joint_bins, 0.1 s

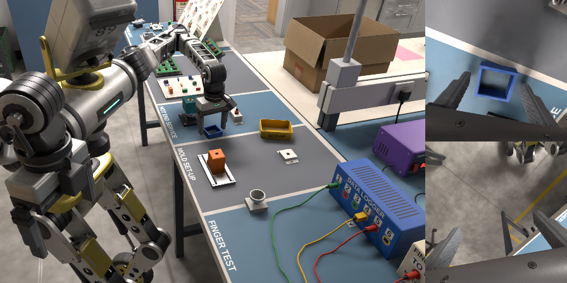R joints 23 134 -1 111 137 -97 14, 268 -381 288, 0 0 -100, 0 100 0, 110. L joints 118 89 -122 136 -92 87 4, 285 322 25, -1 0 -100, -69 -73 0, 77. Torso joints 377. Base. Camera 588 -675 723, -23 78 -59, 95 32 4

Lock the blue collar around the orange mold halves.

128 128 128 128 128 128 128 255 127 128 127 128 126 126 128 180 128 128 128 128
